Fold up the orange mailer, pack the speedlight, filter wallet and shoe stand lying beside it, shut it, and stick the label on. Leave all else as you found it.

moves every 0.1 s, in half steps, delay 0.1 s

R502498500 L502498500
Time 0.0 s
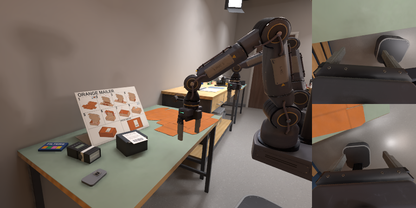C513 R640561546500600500574500568110e706468521 L538576420500600500574500567110e598471404

R502494500 L502492500
R502480498e500482500 L502480500e500482500
R502464498e500464500 L502464498e500464500
R502452500e500456500 L502452498e502456500
R502452500e502458498 L502450500e502458500
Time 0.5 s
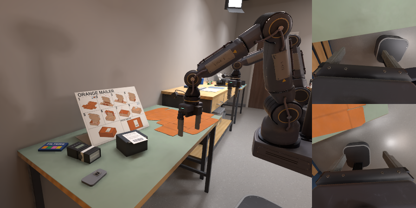C513 R640554545500600500574500568110e707462520 L538569420500600500574500567110e599464404

R502454500e502460500 L502452500e502458500
R502460500e500460500 L502460500e500460500
R502468500e496460502 L502470500e494462502
Re496474504 L502486498e492476502
hold
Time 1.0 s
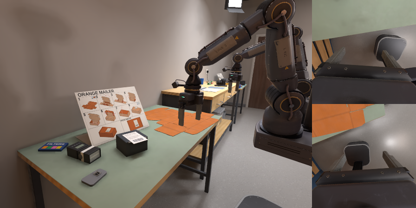C513 R640544546500600500574500568110e706452521 L538560420500600500574500567110e598454404

hold
L502496500
hold
B501500501
B508499505
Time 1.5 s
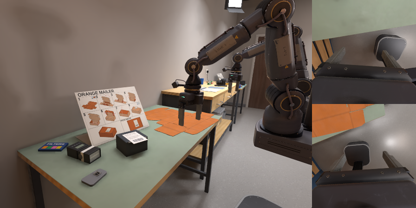C513 R640545546500600500574500568110e706452521 L538560420500600500574500567110e598455404

B521498513
B535497522
B546496529
B555496534
B557496535
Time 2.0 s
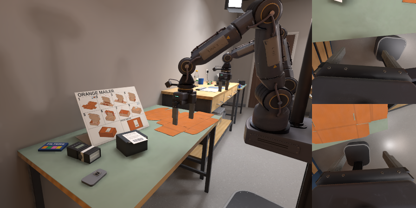C513 R618545558500600500567500574110e686452539 L527560423500600500568500574110e589455413

B555496534
B550496532
B540496526
B530497519
B515499509
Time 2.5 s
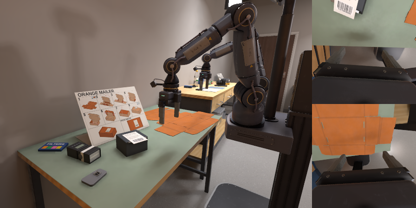C513 R590545569500600500559500581110e660452558 L514560426501600500559500581110e578454422

hold
hold
hold
hold
hold
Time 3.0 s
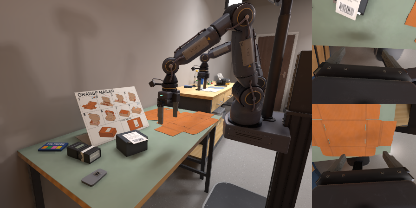C513 R589545569500600500559500581110e659452558 L514560426500600500559500581110e577455422

hold
hold
R518522498500502500460 L526512538500502500460
R532544496498502502460 L548526576502502500460
R538552496498502502460 L557528590502502500460
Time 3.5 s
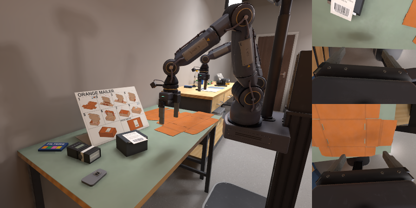C513 R592550569500600500559500580110e660452559 L519563434500600501560499580110e578454423

R538550496498504502500 L557528588502502498500
R536550496498504502460 L555530588502504498460
R536550496500504502470 L555530588502504498466
R538552494500504502500 L557530590
R536550494498502502500 L555528586502502500500
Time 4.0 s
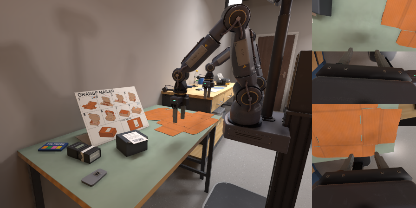C513 R602564568498600498562502578060e660453560 L534572459502600501562498579060e575454428

R536550496498502502500 L557528586504504500500
R538550496498504500500 L557530588504504498500
R538550494498504500500 L557530588
R534548494498504502500 L555530586502502498500
R530542494 L555528586
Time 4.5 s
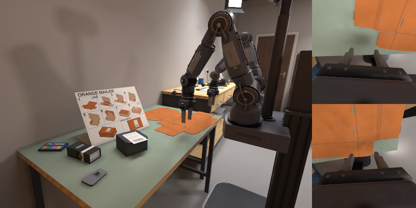C513 R612579567497600496564505576060e657455564 L548580483503600503564496577060e566457441

R526536496500502502500 L555528586502504500500
R520528498 L540522566
R516520498500502500500 L526514540502502498500
R510508496 L514506518
L504500504502500500500
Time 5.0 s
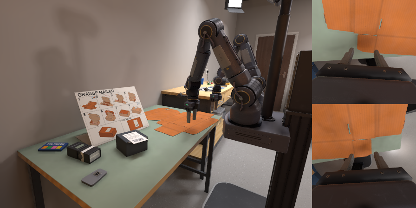C513 R617586566497600496566505575060e653457566 L558586498503600503566495575060e562460456

hold
hold
L502500498
hold
R502514500 L500512498
R502538502 L498536498
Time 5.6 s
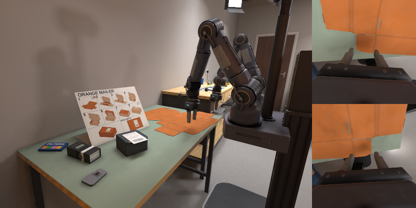C513 R617586566496600496566505575060e652457566 L558586498503600504566495575060e562460457

R504554504 L496552498
R504556506498500502500 L496556496502500498500
R504548504 L498550496
R502536500 L500536498
R500526498 L502526500
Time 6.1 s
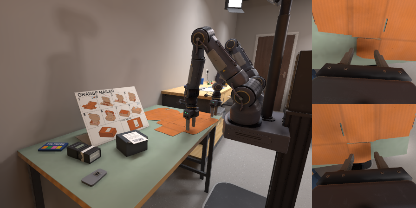C513 R617600567496600495566507575060e638466572 L557600498504600505565494575060e556468468

R502524498 L502524498
R500518496 L502518502
R494508492 L506508506
R490504488 L510502510
R490502486 L512502512
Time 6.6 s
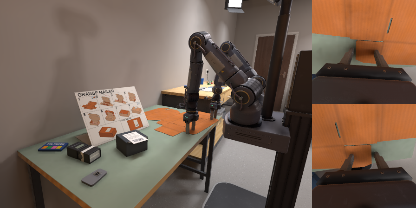C513 R617604567496600496566505575061e631468571 L557604498504600504565495576061e556470473

R490496486 L510496510
R496486490 L508486506
R496474490 L510474506
R496470490 L510470508
R494472490 L510472510e502486472
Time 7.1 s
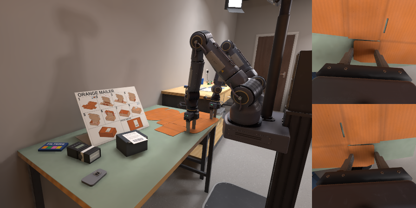C513 R616600565497600496566505575061e635465569 L558600499503600504565495576062e558467471

R492474488 L510472512e502488474
R498486496496500504500 L504484504506500496500e490496470
R510506510492500510500 L490506488510502492500e466514460
R514522516490500510500 L486524484510500492500e456526466
R508528508492500506500 L494530492508500494500e466528488
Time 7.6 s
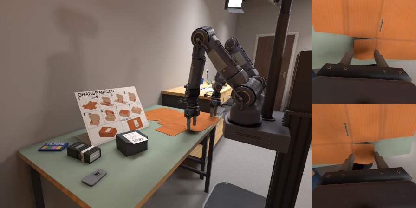C513 R617599566492599492565512575060e642465575 L557599498507599508565489575060e553468463

R498524496496500504500 L504524502
R492508486 L510508508
R490486482 L514486512502500498500
R488460482498500502500 L516460514
R480446476494500506500 L522446524508500496500
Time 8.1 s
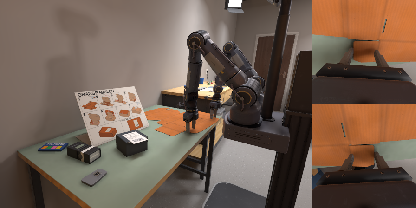C513 R616600565491599490565513574062e644465575 L558600499509599510565487575062e553468462

R472446468488500512500 L532446534514500490500
R464456458484498514500 L538456542516500486500
R462462456484498514500 L538462542516500486500
R460472452484500516500 L540472544518500486500
R460484450482500516500 L544486546518500484500
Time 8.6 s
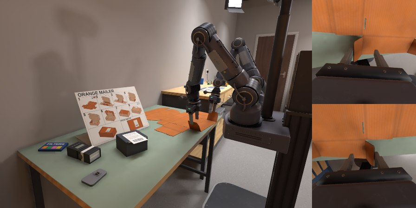C513 R607587556482596480563527573060e655463575 L566587509517596521563473573060e554466453

R460502450482500514500 L544502548516500486500
R462518454486500512500 L540518546514500488500
R468532462490500508500 L534532538510500492500
R474544468 L528544528
R484544480 L518542516
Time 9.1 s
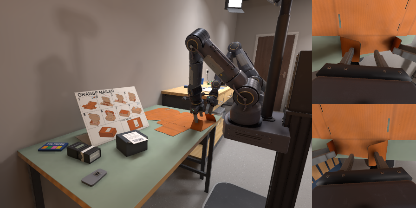C513 R597591544473591468560542568060e645471583 L577592521527591532560458568060e547474462

R494534488 L510534506
R500522494 L504522502
R502514498 L502514500
R498508496 L500510494500498500500
R492508488500496500500 L496508484500496498500
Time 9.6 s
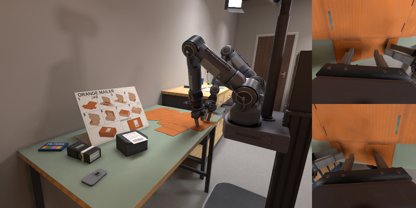C513 R595598542472591468559542568059e638475583 L578598523527591532560458568060e546477468

R486506478500492502500 L492506474500494498500
R480506472498490502500 L488508464500490498500
R478506472498490502500 L490508466500490498500
R480506474498492502500 L492506468498492498500
R486506480498494502500 L496506476498494498500
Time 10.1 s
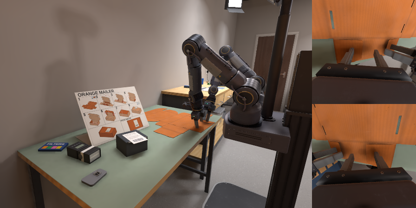C513 R592598537475591467555541573060e632475579 L576598517525591534555458572059e545476462

L500506486
hold
hold
R504466506502502500500 L496466492494502502500
R506428522506504496500 L484428492490504506500
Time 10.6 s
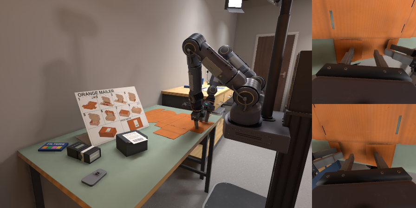C513 R591598536476591467554541574060e633473577 L575598515524591534554459573060e547474459

R500424546510504494500 L460422498490502508500
R486442570512502492500e552468490 L432442504488502508500
R475460584512500490500 L412462509486502510500
R469474588512500490500 L406476509486500510500e494504496
R465488588512500490500 L406488513488500510500
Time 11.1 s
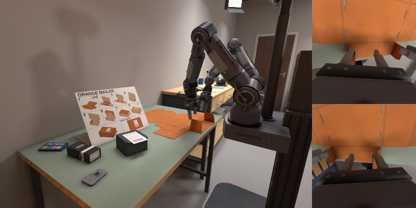C513 R587582553483596477558529576060e645464574 L558582515517596522559472576060e553466451

R459500586512500492500 L404500519490500508500
R455508588512500494500 L404508523490500508500
R453514586510500492500 L406516523490500508500
R453516584510500492500 L406516527490500508500
R453518582510500494500 L408516527492500508500
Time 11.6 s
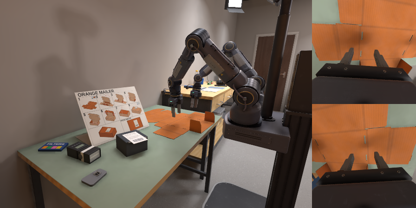C513 R574583577491599487560516578060e635472578 L531583521510599512560484578060e546475460

R453522584510500494500 L408522525492500510500
R460530576510500494500 L416532519492500508500
R478556560508500496500 L438554508494500506500
R496574536 L464574494496500504500
R502562516502500500500 L486562492
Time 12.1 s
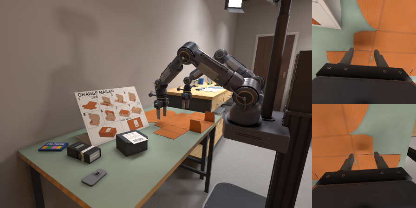C513 R564594597496600494560507579060e624486584 L510594526505600505561493579060e539490470

R502536502 L498534498
R502524496 L502524498
R502522496 L502522500
R496514494 L506514504
R494504492 L508504508
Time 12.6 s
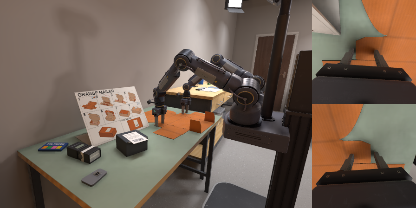C513 R565604598496600495561506579060e621491584 L509604525504600505561494579060e537494472

R492502488 L512502512
R490500484 L512500514502500500500
R492492486 L510490510
R496480492 L508480506
R496470490 L510470508
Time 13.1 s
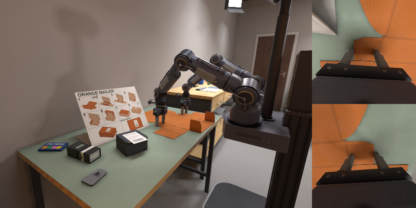C513 R563603597497600495561505579061e620490583 L510603527503600504561495579061e538492473

R496468488 L510470510e502490492
R494472488 L512472510e502492494
R494476490 L510476508e502494494
R504494502494500506500 L500494496508500494500
R514512514490500510500 L490514482512500490500
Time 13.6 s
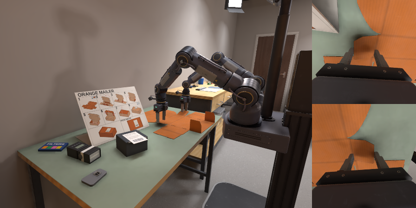C513 R563597596496600495561506579060e623487583 L510596528503600505561494579061e538490470

R512526514490500508500 L490526484510500492500
R504528502494500504500 L500528498506500496500
R494516490 L508516508
R490498486 L512498512
R490472482498500502500 L514472514502500500500
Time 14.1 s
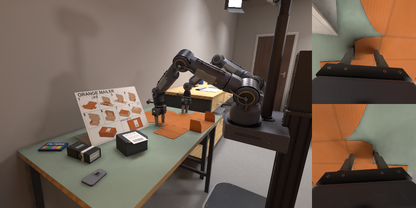C513 R563602597492599489560514579060e624491586 L510602527508599511560486579061e536494468

R486450478496500504500 L518450520504500498500
R478442468490500508500 L526442530510500492500
R470446458486500512500 L534448540516500488500
R464458450482500514500e514498510 L540460546518502486500
R464466450482500512500e512504512 L538466548518502486500
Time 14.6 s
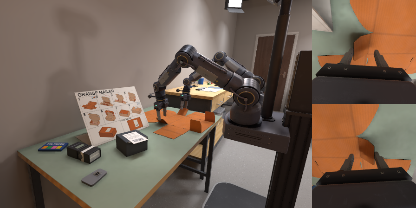C513 R557589589485597481559524577060e628485586 L516589534514597519559476577061e538489465

R464478450482500514500 L540478550518500486500
R464492448484500514500 L540492550516500488500
R464508450486500512500 L540508548516500490500
R468524454488500510500 L536524544514500490500
R474540462492500506500 L530540534
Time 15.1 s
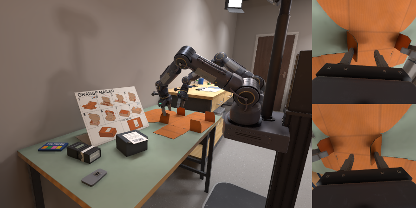C513 R548588577476592469556540573060e626490588 L525588547524592532556460573060e536493467

R480546472 L522546524
R490540484 L514540514
R498528494 L506528506
R500518498 L502518500
R502510498 L500510498
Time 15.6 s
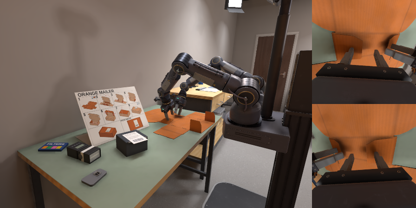C513 R544598572474591467555542572060e621496588 L529598552526591533555458572060e534499471

R502506498 L500506498
L500506498
hold
L500506498
R504498500 L500500496
R510466506502500496500 L498466490496500502500
R522430510508500494500 L498430478492500506500
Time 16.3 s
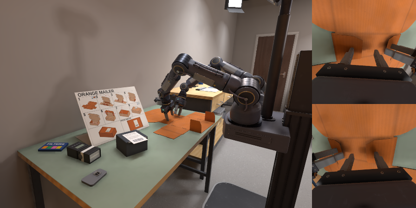C513 R545596573475591467556541572060e622494587 L528596551525591532556460573060e535497471

R548422504512500492500 L510422454490500510500e526430470
R576440500512500490500 L522440430488500510500
R590460495512500490500 L527460416488500510500
R594474499512500490500 L525474412486500510500
R592490515512498490500 L507488406486500508500
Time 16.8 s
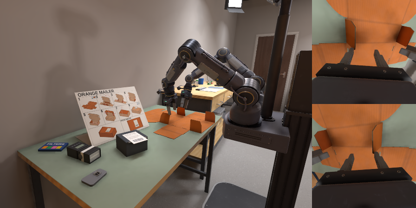C513 R562582573482596477559529576060e635474580 L533582535517596523558472576060e544477460

R590502533512498490500 L487502404488500508500
R584514549510500492500 L471514404490500508500
R578520558510500492500 L465518410490500506500
R576522562510500492500 L461522412490500506500
R576522560508500492500 L461522410490500506500
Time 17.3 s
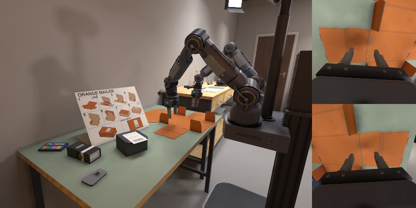C513 R585584585490599487560516578060e645470581 L527584510510599513560484579060e547472450

R576524560508500492500 L461522410490500506500
R574530560510500494500 L461530414492500508500
R558548548508500496500 L468550432494500506500
R542564536504500496500e492538534 L474564450494500504500
R522556520e486536528 L486554474
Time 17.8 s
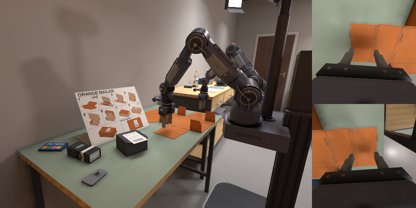C513 R603595600495600494561508579060e648474587 L517595488504600506560493579060e543476445

R506534506e484522516 L498534494
R500522498502500500500e484516510 L502524500
R500522498e486516508 L502522502
R496516494e488512504 L506514504
R494504490 L508502508
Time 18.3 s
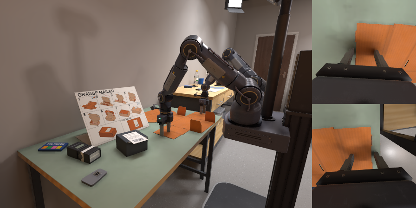C513 R605604602496600495561506579060e645478589 L516604486503600505561494579061e540480448

R490504486 L510502510
R490500484 L512500512
R490488484 L510488510
R496474492 L508472508
R494464490 L508464510
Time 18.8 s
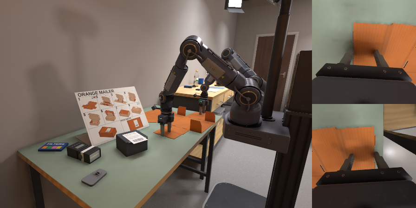C513 R603602601497600496561505579061e644477587 L517602488503600504560495580061e542478449

R492464486 L510464510
R490466484 L512464512e512486486
R490468482 L514468516
R488468480 L516470518
R484470478 L518470520
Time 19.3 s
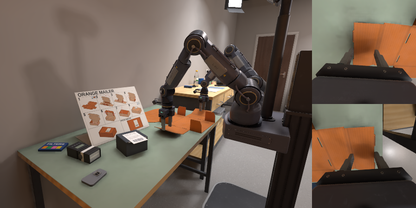C513 R602593599497600496561505579061e647471583 L519593490503600504560495580061e546473446

R484472476 L518472522
R482474474 L520474524
R480478472 L522478524
R480482472 L522482526
R486490480 L516492516
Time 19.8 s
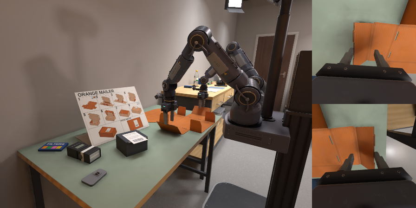C513 R598586594497600496561505579061e647467579 L522586495503600504560496580061e549470448

L508498508
hold
hold
R510504510 L482504474
R524504526498500502460 L466502452504504498529
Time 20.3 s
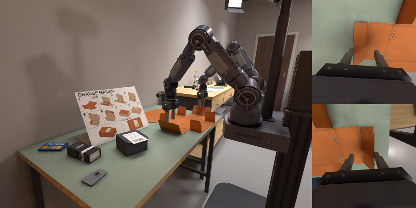C513 R597585593497600496561505579060e648467579 L523585496503600504561495579061e549470447

R532500528500500502460 L486482476506516500500
R532494516500500500460 L520462522510528502539
R534490492502500498500 L538468546512534504500
R532486468504500498500 L542486552512536504500
R532482456504500498460 L544500556510538504500
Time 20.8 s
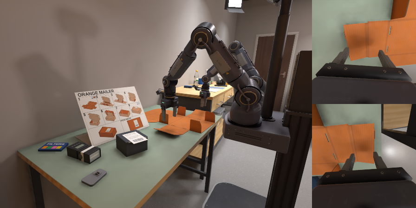C513 R606585595497600496561505579040e654464578 L524580497503599511577490564099e551468442

R530484454504500496467 L546508556510536502500
R530488452 L548510562512536502500
R528492450502500498500 L546512560512536504500
R526496448502500498500 L548512560512536504500
R522500448 L546510556512536502500
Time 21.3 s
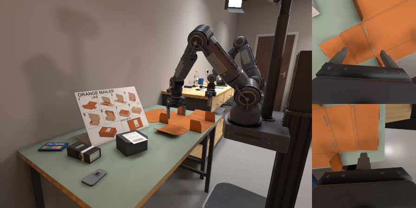C513 R614582581499600500561501579000e657458570 L538583515506598520595488529099e548471449

R520506446 L546510558512536502500
R518508446 L546512558512536504500e480526530
R518508446 L546512558512536504500
R518508446 L546510558512536502500
R518510446 L548510558512536502500
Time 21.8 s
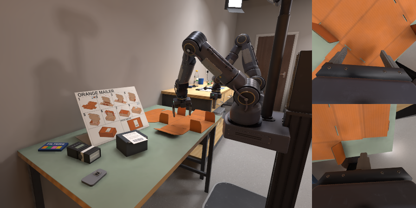C513 R618584568499600500561501579000e656456565 L549586530511596527599489497099e543478458

R518512444 L548512558512536504500
R516510446 L544512556510534504500
R516512446 L546516554510536502500
R510518450 L542524552512536502500
R500522454e438508478 L538534546512536504500
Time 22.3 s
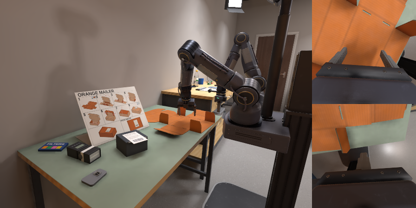C513 R623587553499600500561501579000e647455560 L562591546519593531592494462099e540488469

R492528458e426514472 L532544540512534504500
R486532462500500500500 L528552534512532502500
R486528472 L518540522508520502500
R486522482 L512522512
R488520486 L510514506
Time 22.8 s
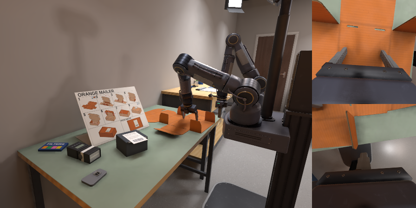C513 R619595544500600500561500579000e628459549 L569602555525591534579500439099e537500478

R488516492 L506512506500500500500
R486510502 L504514504
R482500512
R480478516
R480456518
